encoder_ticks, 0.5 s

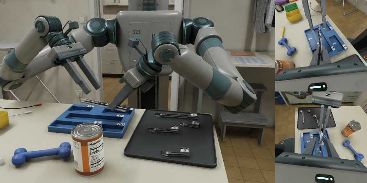R joints 43 56 -18 139 -88 87 6, 466 -203 137, 30 59 -75, 89 -46 0, 42. L joints 63 9 -50 98 -88 94 -37, 509 -124 92, -30 -58 -75, -89 46 0, 12. Torso joints 587. Camera 1227 -36 387, -94 -2 -33, -2 100 -1
2542,2685,1845,3633,1045,3036,2113,42,2764,2154,1482,3165,1044,3118,1626,12,587

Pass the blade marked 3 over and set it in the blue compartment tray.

2475,2670,1823,3637,972,3006,2087,32,2764,2154,1483,3165,1044,3118,1626,0,587
